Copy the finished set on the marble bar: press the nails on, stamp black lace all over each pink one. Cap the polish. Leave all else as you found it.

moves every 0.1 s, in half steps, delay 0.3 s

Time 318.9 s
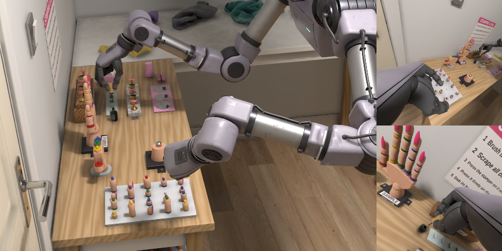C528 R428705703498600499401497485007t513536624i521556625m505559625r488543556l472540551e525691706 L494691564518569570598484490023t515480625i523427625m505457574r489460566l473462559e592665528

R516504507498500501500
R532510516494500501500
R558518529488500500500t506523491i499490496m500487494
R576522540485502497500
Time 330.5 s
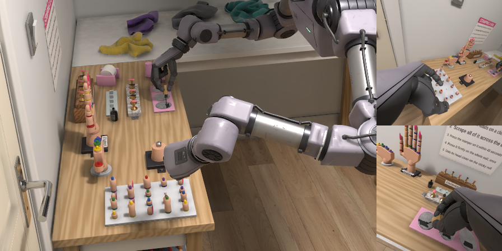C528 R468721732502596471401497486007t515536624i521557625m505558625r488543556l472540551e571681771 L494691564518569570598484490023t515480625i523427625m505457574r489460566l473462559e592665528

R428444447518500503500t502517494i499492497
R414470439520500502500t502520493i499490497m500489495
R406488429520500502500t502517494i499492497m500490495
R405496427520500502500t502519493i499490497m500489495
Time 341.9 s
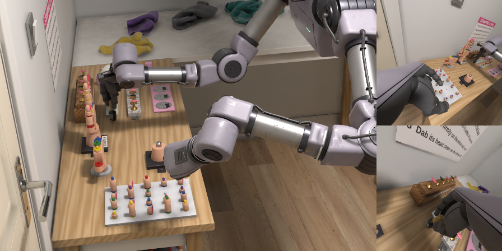C528 R426721703498600502445497583019t512530624i522562625m505566625r488542557l472539552e521685689 L494691564518569570598484490023t515480625i523427625m505457574r489460566l473462559e592664528

R500496500r500499504l500499503
R501480502r500499503l500499502
R505464509500498500500t500501500i500498500m500498500
R516464537500486500500t500504500i500495500m500495500l500500501
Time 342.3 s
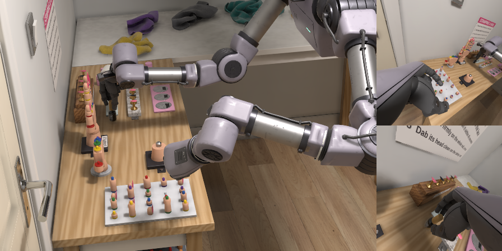C528 R426721703498600502445497583029t515525624i522569626m505569625r489541564l473538558e521685689 L494691564518569570598484490023t515480625i523427625m505457574r489460566l473462559e592664528

R531478570499474498500
R542490593499466498500t500504500m500496500
R545496603499460498500i500498500m500499500
R546500605500458500500t501508498i500495498m500496498r500500498l500500498
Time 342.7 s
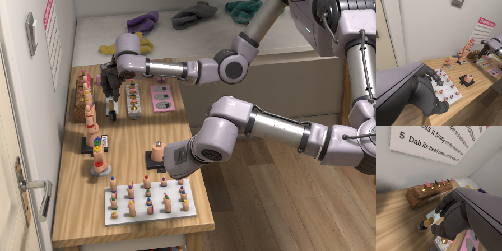C528 R428715708498600502439497580024t515527624i522566626m505566625r489540566l473538559e523686690 L494691564518569570598485490023t515480625i523427625m505457574r489460566l473462559e592664528

R546500605500458500500t500501500i500499500m500499500r500500501l500499500
R546500605500458500500i500501500m500500501r500500501l500500501
R546500608499456498500m500502501r500500501l500500501
R545500606499458498500
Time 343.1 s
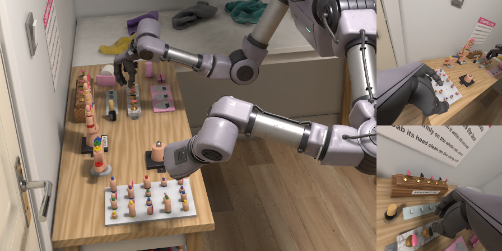C528 R438714729498600501419498559014t515533623i522561625m505562624r489540565l473538559e533696710 L494691564518569570598485490023t515480625i523427625m505457574r489460566l473462559e592664528

R546500605499458498500
R546500605499460498500
R547504607499458498500
R544516601497458499500
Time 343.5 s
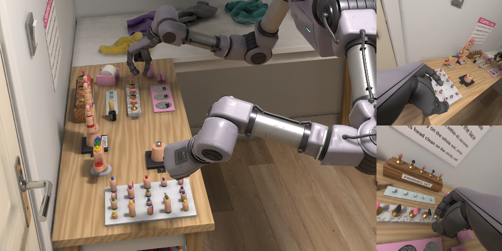C528 R447714752499600501405499531018t515531624i522563625m505563625r489540566l473537560e547694746 L494691564518569570598485490023t515480625i523427625m505457574r489460566l473462559e592664528

R541530592497458499500
R529534571498468501500
R517532546498480501500
R507522521498490501500
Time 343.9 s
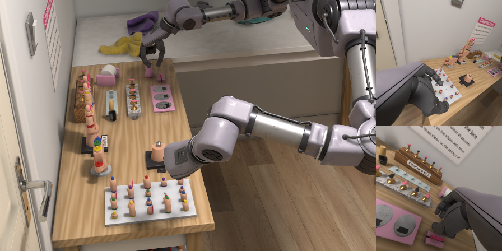C528 R457716773500600501400500499018t515531624i522563625m505563625r489540566l473537560e561667783 L494691564518569570598485490023t515480625i523427625m505457574r489460566l473462559e592664528

hold
hold
hold
R500500500
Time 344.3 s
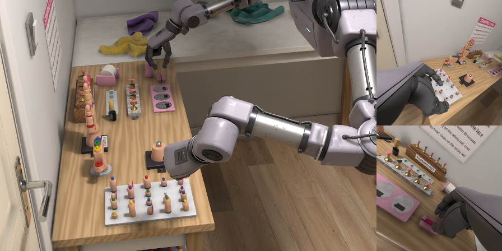C528 R460722782500600500401500485018t515531624i522563625m505563625r489540566l473537560e563653791 L494691564518569570598484490023t515480625i523427625m505457574r489460566l473462559e592665528

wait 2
R503516501499500510500t500502500i500499500m500499500
R503532501497500518500t501506499i500497499m500497499r500500498l500500499
R507540500497500515500t500501500i500499500m500499500r500500499l500501500
R503536501r500500501l500500501
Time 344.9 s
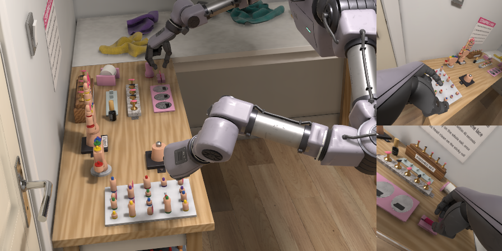C528 R460722782499600500401499486018t515531624i522563625m505563625r489540566l473537560e563653791 L494691564518569570598484490023t515480625i523427625m505457574r489460566l473462559e592665528

R500522500499500503500r500500501l500500501
hold
R500500500
Rt500501500i500499500m500499500
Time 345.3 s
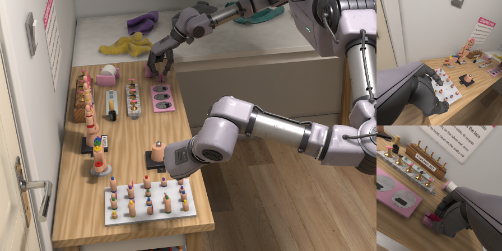C528 R461729782490600498402490486015t515533624i522562625m505562625r489540566l473538560e567659788 L494691564518569570598484490023t515480625i523427625m505457574r489460566l473462559e592665528

Rt500504500i500495500m500495500
hold
Rt500504500i500495500m500495500
Rt500504500i500495500m500495500
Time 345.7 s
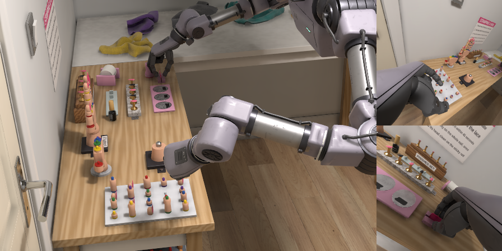C528 R460730782490599498402490486014t515532624i522562625m505562625r489540566l473538560e567660787 L494691564518569570598484490023t515480625i523427625m505457574r489460566l473462559e592665528

Rt500504500i500495500m500495500
Rt500505500i500495500m500495500
Rt500506500i500496500m500496500
Rt500507499
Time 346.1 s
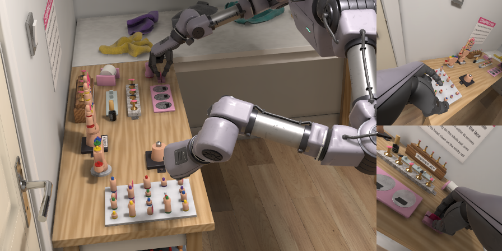C528 R461730782490599498402490486005t515535625i521555625m505555625r489540566l473538560e567660787 L494691564518569570598484490023t515480625i523427625m505457574r489460566l473462559e592665528

Rt501513495i500495497m500495497r500500499l500500499
Rt503524489i499489495m500490494r500500497l500500497
Rt504530486i499487493m500488492
Ri499486493m500487492r500500497
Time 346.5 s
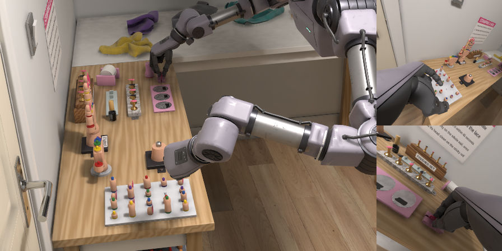C528 R461729782490599498402490486000t515536626i521552626m505552626r489540566l473538560e567660788 L494691564518569570598484490023t515480625i523427625m505457574r489460566l473462559e592665528

R500498500t504528487i499484493m500486492r500500497l500500498
R502488499t504529486l500500498
R502478492r500500497l500500498
R511482466r500501497l500500498
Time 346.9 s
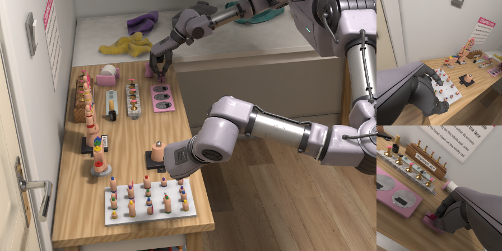C528 R460730782490599498402490486000t515540624i521551625m505551625r489540563l473538557e567660787 L494691564518569570598484490023t515480625i523427625m505457574r489460566l473462559e592665528

R519492433
R527500411501500497500i499484492r500501497l500501498
R526502409
R519506425
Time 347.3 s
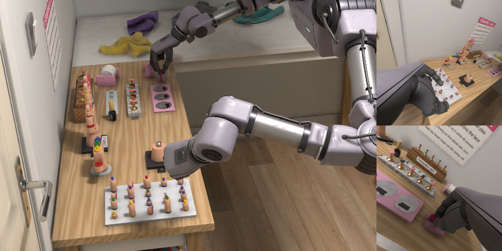C528 R462726777490599498402490486000t515540624i521551625m505551625r488541559l473538554e568656789 L494691564518569570598485490023t515480625i523427625m505457574r489460566l473462559e592665528

R514512448r500501499l500501498
R507514473
R502512492
R500506500
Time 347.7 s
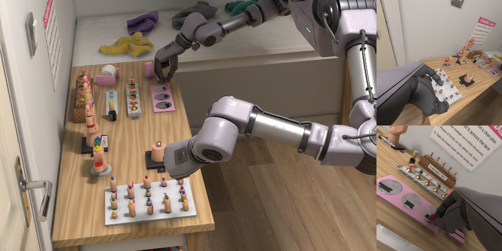C528 R467727760491600499401491486000t515540624i521551625m505551625r488542556l473539553e573666784 L494691564518569570598484490023t515480625i523427625m505457574r489460566l473462559e592665528

R501506502
hold
hold
hold
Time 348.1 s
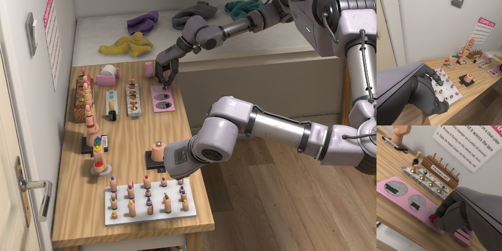C528 R468728758491600499401491486000t514540624i521551625m505551625r488542556l472539551e575671781 L494691564518569570598485490023t515480625i523427625m505457574r489460566l473462559e592664528

hold
R501504502
R491504501
R481504499
R473504497
R470504496
R469504495
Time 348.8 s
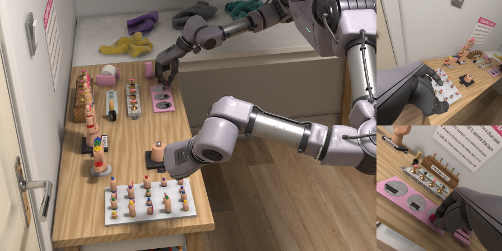C528 R467728758491600499401491486000t515540624i521551625m505551625r488542556l472539551e574671780 L494691564518569570598484490023t515480625i523427625m505457574r489460566l473462559e592665528

R470504496
R470504496
R474502499
R485498497
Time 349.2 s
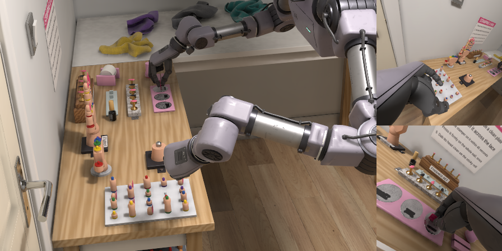C528 R461729757491600499401491486000t515540624i521551625m505551625r488542556l472539551e570678775 L494691564518569570598484490023t515480625i523427625m505457574r489460566l473462559e592665528

R499492498
R514492488
R526498473
R538502458t505528487i499483492r500501500l500501500
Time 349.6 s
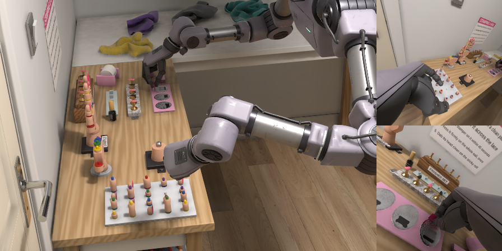C528 R456728756491600499401491486000t515540624i521552625m505551625r488542556l472539551e565682770 L494691564518569570598485490023t515480625i523427625m505457574r489460566l473462559e592665528

R546504451
R546502451
R542502453
R528506468
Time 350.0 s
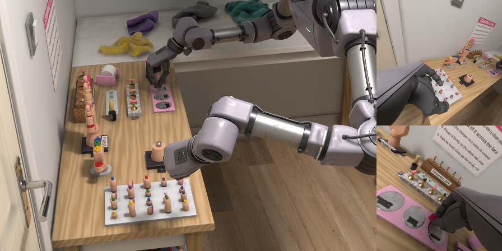C528 R461727751491600499401491486000t515540624i521552625m505551625r488543556l472540551e570683770 L494691564518569570598484490023t515480625i523427625m505457574r489460566l473462559e592665528

R512510484
R493506495
R482504497
R474504494
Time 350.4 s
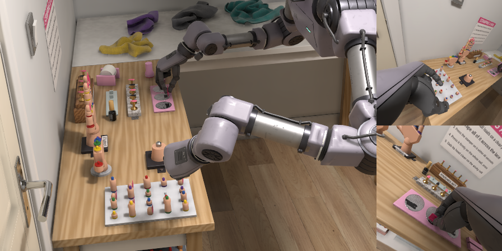C528 R470728742491600499401491486000t515540624i521552625m505551625r488543556l472540551e577686766 L494691564518569570598484490023t515480625i523427625m505457574r489460566l473462559e591665528

R469504495
R467504496
R467504496
R470502496
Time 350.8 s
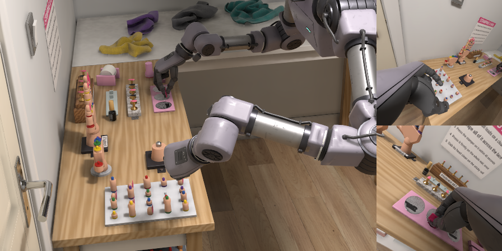C528 R467729741491600499401491486000t515540624i521552625m505551625r488543556l472540551e575689762 L494691564518569570598484490023t515480625i523427625m505457574r489460566l473462559e592665528

R475502496
R486496499
R497492499t504527487i499482491
R512492489
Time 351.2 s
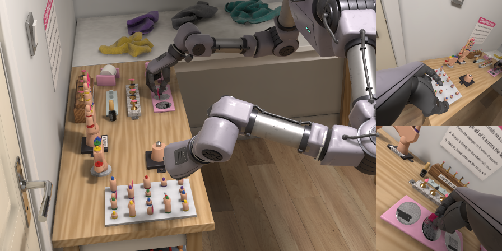C528 R460729740491600499401491486000t515540624i521552625m505551625r488543556l472540551e569693757 L494691564518569570598484490023t515480625i523427625m505457574r489460566l473462559e592665528

R526498473
R538502458
R545504449
R545504449
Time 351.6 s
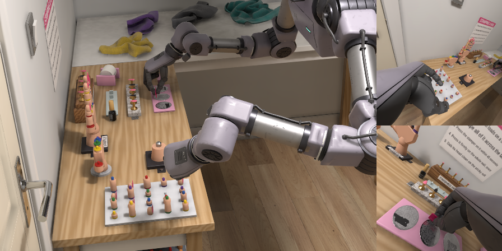C528 R460727739491600499401491486000t515540624i521552625m505551625r488543556l472540551e568693756 L494691564518569570598484490023t515480625i523427625m505457574r489460566l473462559e592665528

R542502453
R529504470
R513508486
R493506495
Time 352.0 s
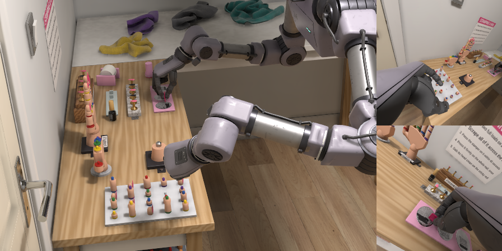C528 R468728729491600499401491486000t515540624i521552625m505551625r488543556l472540551e575698747 L494691564518569570598484490023t515480625i523427625m505457574r489460566l473462559e592665528

R479504496
R472504495
R469504495
R469504495
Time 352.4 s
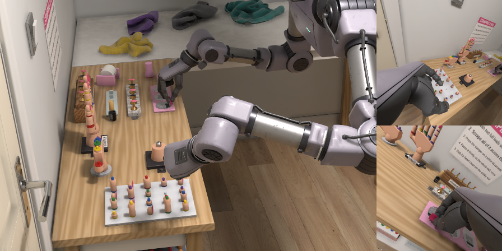C528 R472729725491600499401491486000t515540624i521551625m505551625r488543556l472540551e579700741 L494691564518569570598484490023t515480625i523427625m505457574r489460566l473462559e591665528

R467504496
R470502496
R474502499
R483492507500498500500
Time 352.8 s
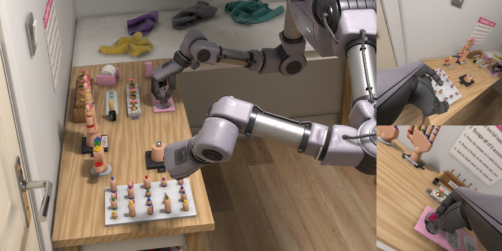C528 R466729724491600499401491486000t515540624i521551625m505551625r488543556l472540551e572702737 L494691564518569570598484490023t515480625i523427625m505457574r489460566l473462559e592665528

R493484525500496500500
R498484557500492500500
R501490587500488500500
R501494603498486501500
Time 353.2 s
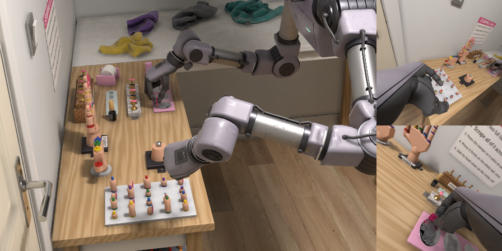C528 R461728724491600498402491485000t515540624i521551625m505551625r488543556l472540551e567702736 L494691564518569570598484490023t515480625i523427625m505457574r489460566l473462559e592665528

R500494604498486501500
R500494601497488499500
R501496598499488498500
R501496603500486500500
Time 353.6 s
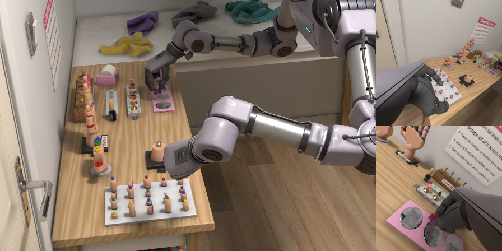C528 R461726740491600498403491477000t515540624i521551625m505551625r488543556l472540551e568690761 L494691564518569570598484490023t515480625i523427625m505457574r489460566l473462559e592664528

R500496601498486501500
R500496601498486501500
R500496592500488500500
R500500569500492500500
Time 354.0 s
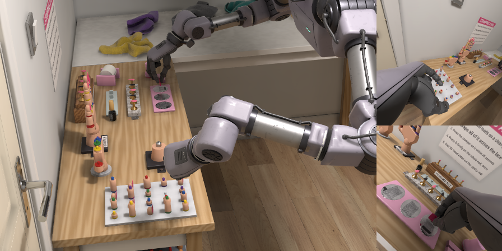C528 R461725761492600496406491468000t515540624i521551625m505551625r488543556l472540551e567666784 L494691564518569570598485490023t515480625i523427625m505457574r489460566l473462559e592664528

R500506539499494498500
R500508516
hold
R500500500500500500500t504527488i498481491
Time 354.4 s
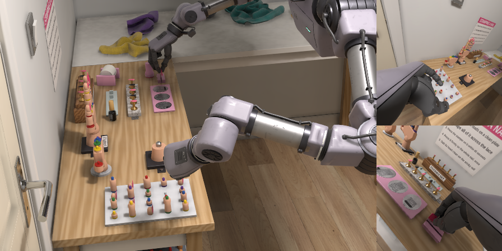C528 R461724780492600495409491460000t515540624i521551625m505551625r488543556l472540551e562650791 L494691564518569570598485490023t515480625i523427625m505457574r489460566l473462559e592664528

R502500499
hold
hold
hold
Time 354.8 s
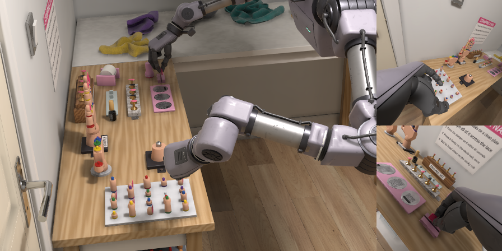C528 R460725782493600495409491459000t515540624i521551625m505551625r488543556l472540551e561652791 L494691564518569570598484490023t515480625i523427625m505457574r489460566l473462559e592665528

hold
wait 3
R506502483500506500500
R512504461502514499500
R519506433502522499500
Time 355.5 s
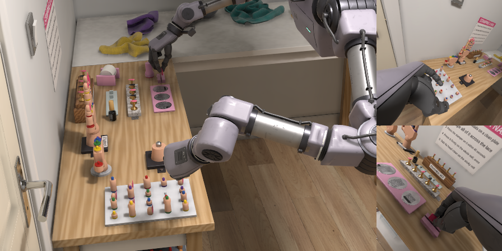C528 R461725782493600495409491459000t515539624i521551625m505550625r488543556l472540551e562651791 L494691564518569570598484490023t515480625i523427625m505457574r489460566l473462559e592665528

R524506413501528502500
R526508409501528502500
R523510420501528502500
R512510449501520502500
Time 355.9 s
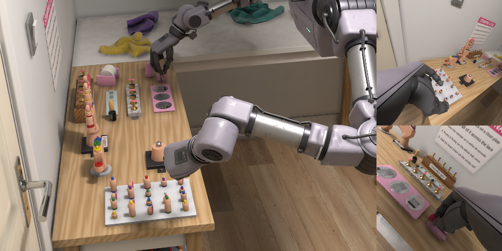C528 R463726775493600496406492467000t515539624i521551625m505550625r488543556l472540551e565652791 L494691564518569570598484490023t515480625i523427625m505457574r489460566l473462559e592665528

R501512478
R499510498
hold
hold
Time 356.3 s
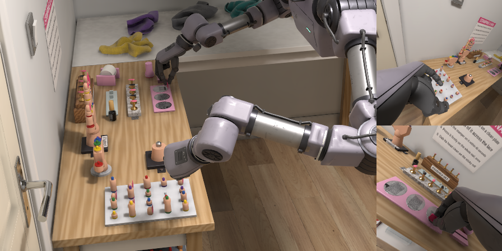C528 R468728758491600498401491485000t515539624i521551625m505550625r488543556l472540551e574668782 L494691564518569570598484490023t515480625i523427625m505457574r489460566l473462559e592665528

hold
hold
R501506502
R499508503
R491508501
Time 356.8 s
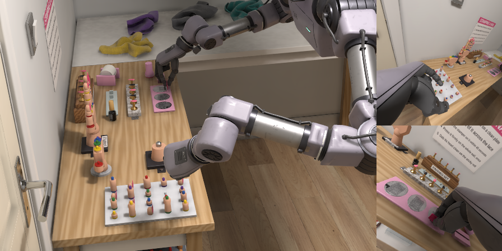C528 R467728758491600498401491486000t515539624i521551625m505550625r488543556l472540551e575671781 L494691564518569570598484490023t515480625i523427625m505457574r489460566l473462559e592665528

R481506499
R476506498
R470506496
R467506496
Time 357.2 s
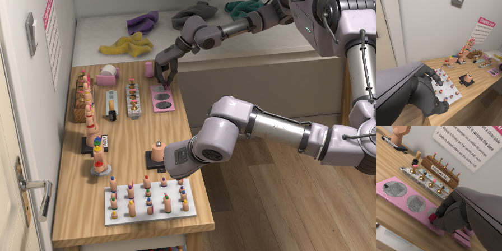C528 R466729758491600498401491486000t515539624i521551625m505550625r488543556l472540551e574672780 L494691564518569570598484490023t515480625i523427625m505457574r489460566l473462559e592665528

R469506495
R472506495
R476504498
R486498499
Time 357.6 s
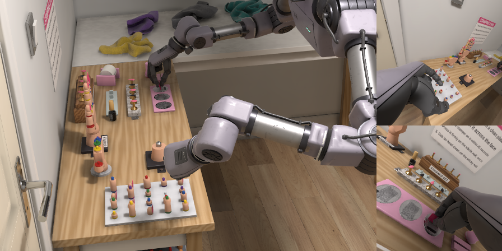C528 R460729757492600498401491485000t515539624i521551625m505550625r488543556l472540551e569678775 L494691564518569570598484490023t515480625i523427625m505457574r489460566l473462559e592665528

R496492498
R508492486
R516496472
R522500458
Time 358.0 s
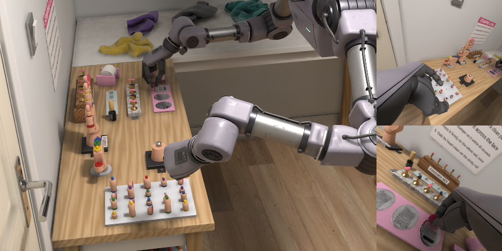C528 R456728756492600498401492486000t515539624i521551625m505550625r488543556l472540551e565682770 L494691564518569570598484490023t515480625i523427625m505457574r489460566l473462559e592665528

R526502448
R528502445
R530502444
R527500443
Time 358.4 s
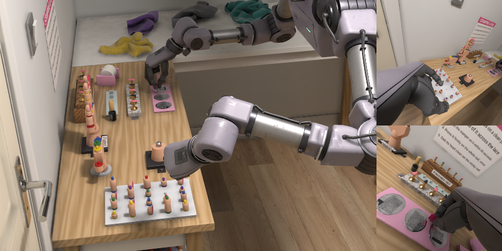C528 R460727749491600498401491486000t515539624i521551625m505550625r488543556l472540551e568684768 L494691564518569570598484490023t515480625i523427625m505457574r489460566l473462559e592665528

R529500442t504527488i498481490
R529502442
R528504445
R523504452
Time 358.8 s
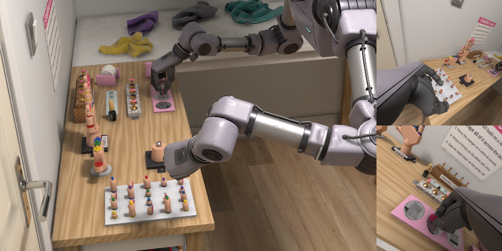C528 R466728738491600499401491486000t515539624i521551625m505550625r488543556l472540551e573691759 L494691564518569570598484490023t515480625i523427625m505457574r489460566l473462559e592665528

R518502462
R510506481
R501508495
R490508499
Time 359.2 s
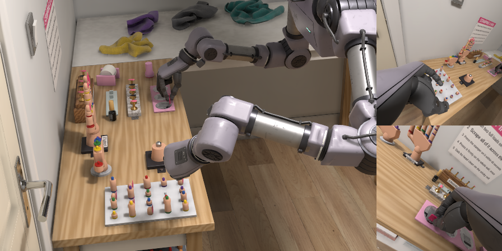C528 R472728727491600499401491486000t515539624i521550625m505550625r488543556l472540551e578699745 L494691564518569570598484490023t515480625i523427625m505457574r489460566l473462559e592665528

R480506498
R473506497
R470506496
R470506496
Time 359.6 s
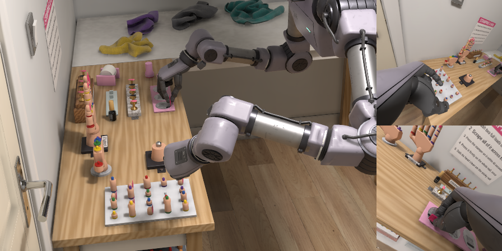C528 R471729725491600499401491485000t515539624i521550625m505550625r488543556l472540551e578700740 L494691564518569570598484490023t515480625i523427625m505457574r489460566l473462559e592664528

R469506495
R470506496
R474504499
R484496509500498500500
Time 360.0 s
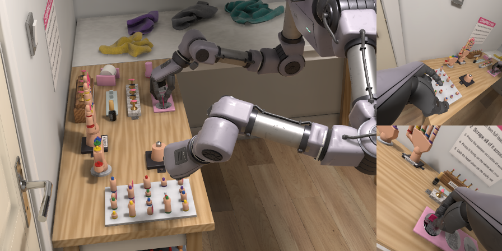C528 R465729724491600498401491485000t515539624i521550625m505550625r488543556l472540551e572702737 L494691564518569570598484490023t515480625i523427625m505457574r489460566l473462559e592665528

R495488524500496500500
R498484557500492500500
R499490586498490501500
R501494603498488501500
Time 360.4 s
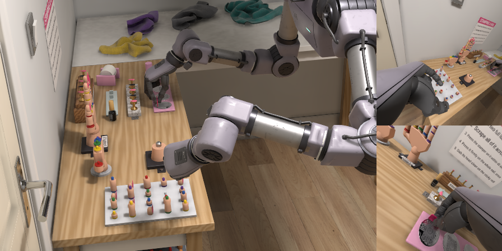C528 R461728724492600498402492484000t515539624i521550625m505550625r488543556l472540551e567702736 L494691564518569570598484490023t515480625i523427625m505457574r489460566l473462559e592665528

R502494605498486501500
R501494603500486500500
R499494599500486500500
R500494601499486498500
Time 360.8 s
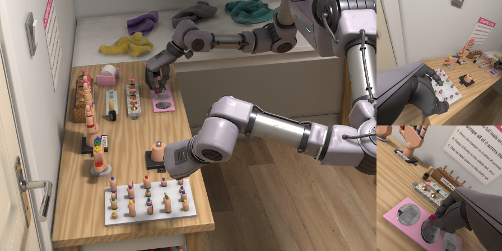C528 R461726742492600497403491477000t515539624i521550625m505550625r488543556l472540551e568690760 L494691564518569570598485490023t515480625i523427625m505457574r489460566l473462559e592664528

R500494604497486499500
R500494604498486501500
R500496597500488500500
R501502566500492500500
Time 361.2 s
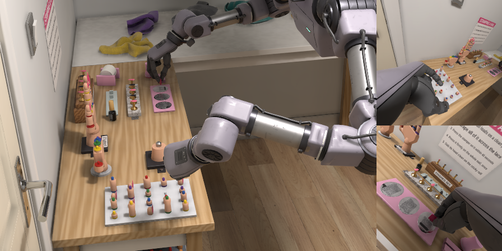C528 R461725763493600496406492467000t515539624i521550625m505550625r488543556l472540551e567667783 L494691564518569570598484490023t515480625i523427625m505457574r489460566l473462559e592664528

R500506537498494501500
R502508515
hold
R500500500
